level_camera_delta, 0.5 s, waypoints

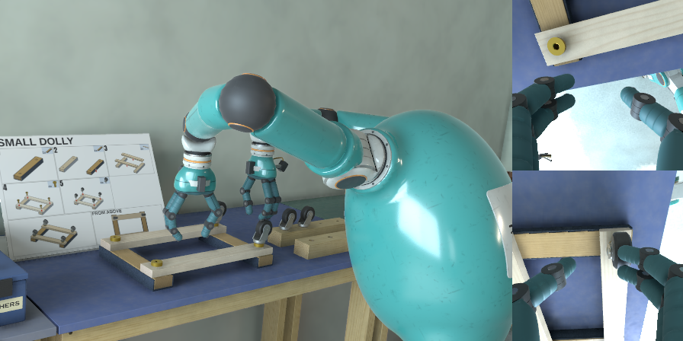R 40 409 1533, 1 100 -2, 66 -2 -75, 42, tips 0 -31 145, 12 28 144, -12 28 145. L -105 403 1299, -1 100 4, 91 0 42, 47, tips 0 33 145, 12 -31 146, -12 -31 146. Base. Camera 535, 2 19 98, 100 -9 0

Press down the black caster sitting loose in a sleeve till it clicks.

R503489506502500501506t500500500i500507505m500506503 L513491523500488500501t500500500i500500500m500500500 B500500500
